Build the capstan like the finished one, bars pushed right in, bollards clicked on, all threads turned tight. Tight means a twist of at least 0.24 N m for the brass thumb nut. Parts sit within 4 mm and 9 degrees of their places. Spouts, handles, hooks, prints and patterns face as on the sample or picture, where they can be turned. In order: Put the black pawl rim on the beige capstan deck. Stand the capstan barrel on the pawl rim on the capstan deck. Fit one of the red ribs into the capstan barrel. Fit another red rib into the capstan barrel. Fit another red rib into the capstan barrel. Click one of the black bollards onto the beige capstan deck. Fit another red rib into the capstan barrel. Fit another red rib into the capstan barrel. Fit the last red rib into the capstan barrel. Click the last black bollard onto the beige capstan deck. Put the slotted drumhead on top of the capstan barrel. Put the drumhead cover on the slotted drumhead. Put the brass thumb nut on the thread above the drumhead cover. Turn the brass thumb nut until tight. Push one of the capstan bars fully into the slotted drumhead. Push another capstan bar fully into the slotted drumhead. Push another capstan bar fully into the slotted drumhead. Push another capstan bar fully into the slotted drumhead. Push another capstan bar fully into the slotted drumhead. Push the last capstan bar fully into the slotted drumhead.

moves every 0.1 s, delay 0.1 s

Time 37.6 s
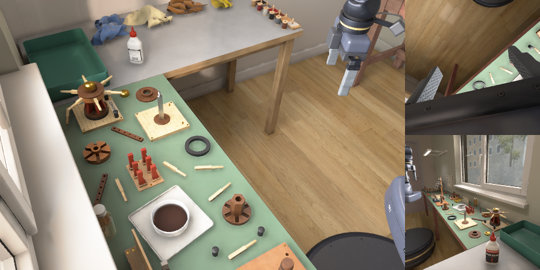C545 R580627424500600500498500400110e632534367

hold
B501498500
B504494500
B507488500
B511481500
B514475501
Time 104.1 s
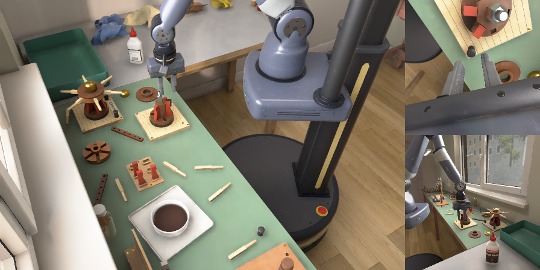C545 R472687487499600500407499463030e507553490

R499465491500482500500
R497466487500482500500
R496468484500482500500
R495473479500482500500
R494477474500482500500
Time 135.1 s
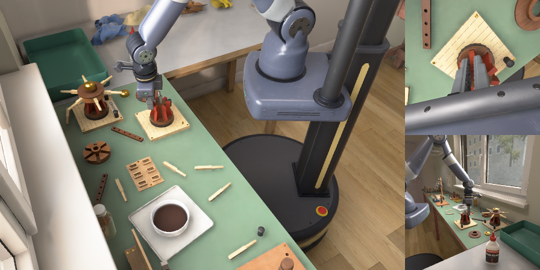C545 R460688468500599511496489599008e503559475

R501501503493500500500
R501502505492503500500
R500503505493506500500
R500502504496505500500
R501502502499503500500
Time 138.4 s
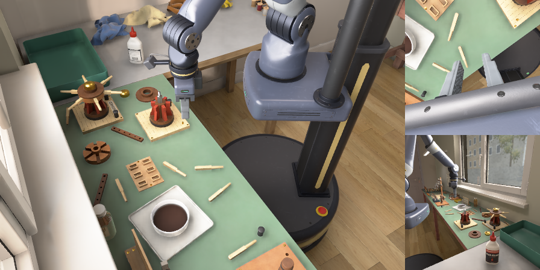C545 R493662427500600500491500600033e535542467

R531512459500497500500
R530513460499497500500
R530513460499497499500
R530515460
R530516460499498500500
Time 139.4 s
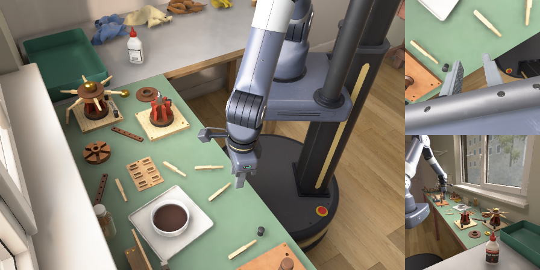C545 R526680384500600500482500598033e544557436

R527524464499497499500
R525524467499498499500
R520523474499498500500
R514519482
R508515490
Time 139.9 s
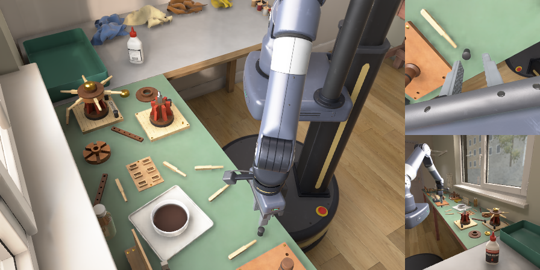C545 R538692369500600500478500597033e549567424

R503508496
hold
hold
R499499501500499500500
hold
R500500501500500500500
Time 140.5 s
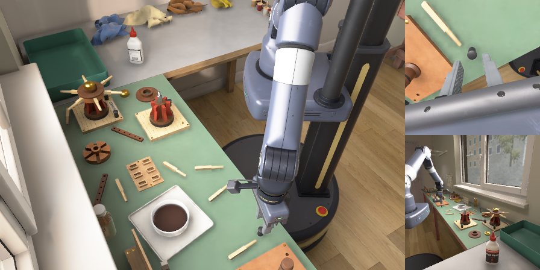C545 R540695367500600500477500597033e550571421

hold
hold
R500504501
R499510500
R499515500
R500517501
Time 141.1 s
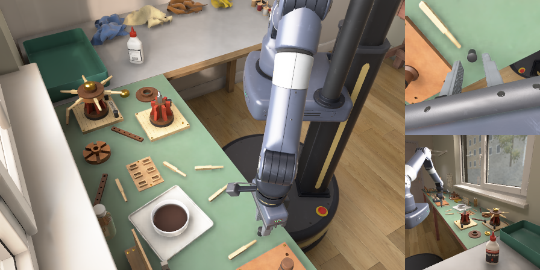C545 R539698367500600500477500597033e549573420

R500514501
R500510501
hold
hold
hold
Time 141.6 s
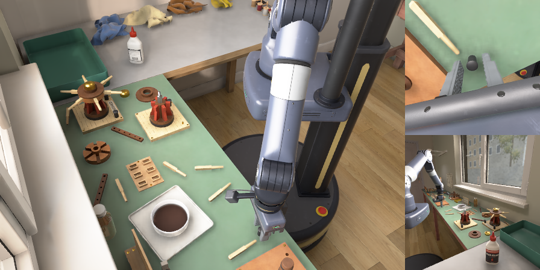C545 R539704367500600500477500597033e549577417

R500500501500500500467
hold
hold
hold
hold
hold
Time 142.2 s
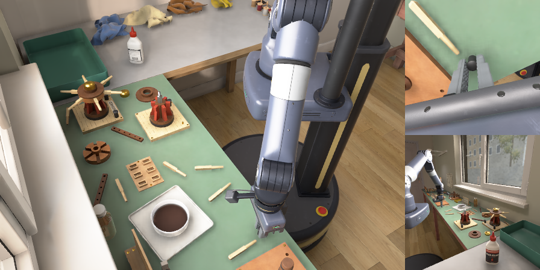C545 R539704367500600500477500597016e549577417

R500496501
R500491501
R495487509500501500500
R489486522500502500500
R482487534500503500500
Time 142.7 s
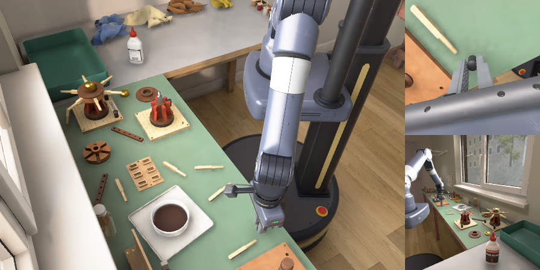C545 R537700371500600500478500598016e548572420

R477488543500503500500
R476490547500503500500
R475492549500504500500
R475493549501504500500
R475494548501503500500
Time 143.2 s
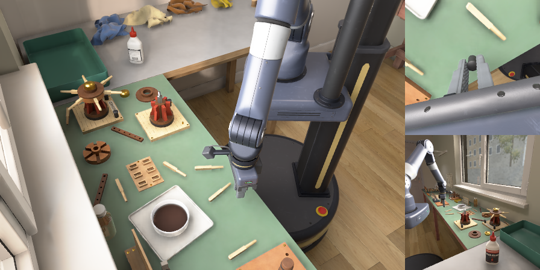C545 R523695396500600500485500599016e538561433

R474494548500503500500
R474495549500504500500
R475496549501504501500
R475496549501504501500
R474496550500503500500
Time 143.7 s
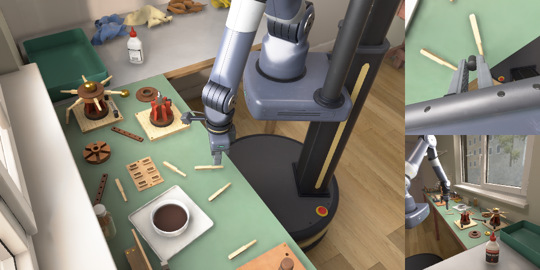C545 R509692422500600500492500600016e528555447

R474498550500503500500
R474498549501504501500
R475499549501504501500
R475500550500504500500
R475501549500504500500
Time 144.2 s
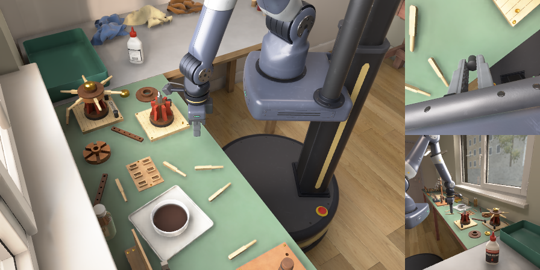C545 R495692448500600499499501600016e516553463

R476503546501503500500
R480507539501502500500
R486510527501502501500
R494512512
R499509502
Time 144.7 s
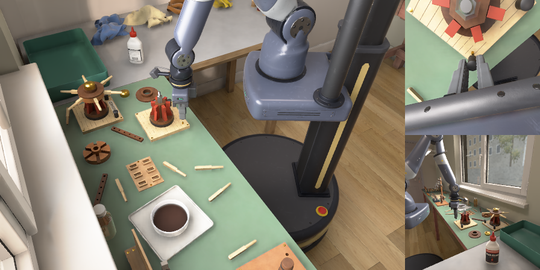C545 R485696465500600500503500600016e507556473

R501505500500500500500
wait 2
R500499500
R500500500
R500502500500500499500
R500503500
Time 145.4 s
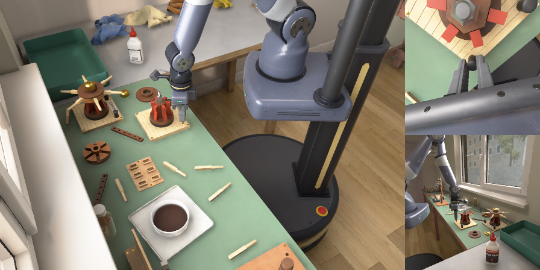C545 R485697465500600500503500600016e506557472

R501504500
R501505501
R500505501
R500506501
R500507500
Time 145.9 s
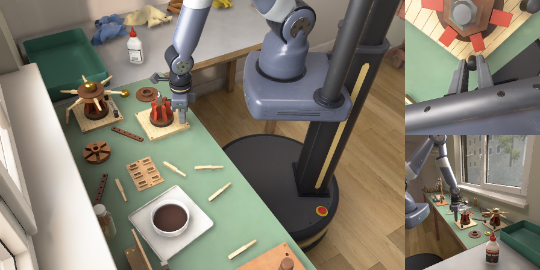C545 R485700465501600500503500600016e503560472

R500507500
R500509501
R500511501
hold
R500510501
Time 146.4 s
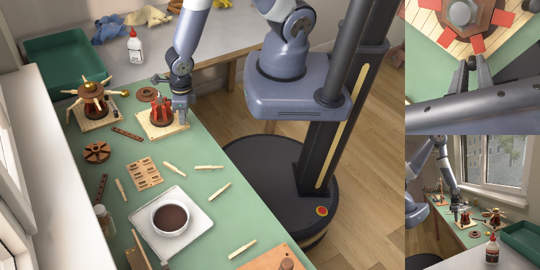C545 R485701465501600500503500600016e503560471

R500506501
R500502501
R500499501
R500497501
hold
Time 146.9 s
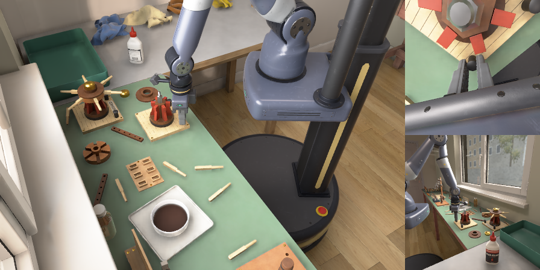C545 R485701465501600500503500600016e503560472

hold
R500497501500500500531
hold
hold
hold
hold
